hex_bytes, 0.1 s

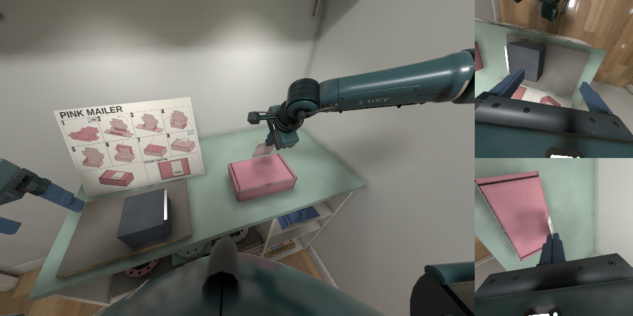R 105 311 414, -13 87 48, -24 -50 83, 0. L -365 282 145, 14 98 11, -95 17 -28, 110. Base. Camera 494, 0 68 73, 100 0 0

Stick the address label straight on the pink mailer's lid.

7F87E584B800800800F75800800800800800800009800800800
